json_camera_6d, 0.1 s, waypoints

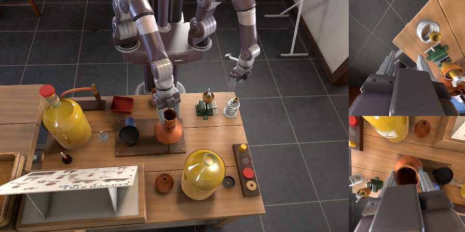R -19 5 1001, 11 76 64, -90 35 -26, 58. L 313 -165 1248, -7 51 86, -76 53 -37, 60. Base. Camera 1813, 6 -51 -86
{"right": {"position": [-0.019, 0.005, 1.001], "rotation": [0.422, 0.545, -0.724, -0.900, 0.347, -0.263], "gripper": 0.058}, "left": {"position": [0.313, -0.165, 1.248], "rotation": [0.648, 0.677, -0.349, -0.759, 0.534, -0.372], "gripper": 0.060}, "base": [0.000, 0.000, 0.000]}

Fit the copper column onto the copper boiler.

{"right": {"position": [-0.019, 0.008, 1.006], "rotation": [0.422, 0.546, -0.724, -0.900, 0.347, -0.264], "gripper": 0.048}, "left": {"position": [0.312, -0.165, 1.249], "rotation": [0.648, 0.677, -0.349, -0.759, 0.534, -0.372], "gripper": 0.060}, "base": [0.000, 0.000, 0.000]}
